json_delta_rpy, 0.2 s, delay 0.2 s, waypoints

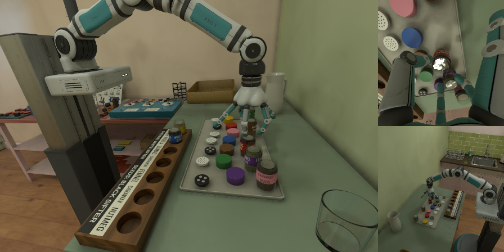R 735 -111 123, -1 0 -100, 29 -96 -1, 65, tips 0 -40 147, 112 -37 129, 24 33 147, -24 33 147, -111 -36 131. Base. Camera 646 -690 390, -19 90 -40, 98 17 -9

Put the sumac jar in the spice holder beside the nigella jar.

{"arm": {"position": {"x": 1.6, "y": -0.1, "z": -1.4}, "rotation": {"roll": -0.1, "pitch": -0.3, "yaw": 0.1}, "thumb": {"thumb_x": 0.0, "thumb_y": -0.1, "thumb_z": -0.9}, "index": {"index_x": 0.0, "index_y": -0.5, "index_z": 0.1}, "middle": {"middle_x": -0.2, "middle_y": 0.0, "middle_z": 0.1}, "ring": {"ring_x": 0.1, "ring_y": -0.1, "ring_z": 0.1}, "little": {"little_x": -3.3, "little_y": -1.0, "little_z": -3.4}}, "base": {"forward": -0.3, "left": -0.3, "turn_left": 0.0}}
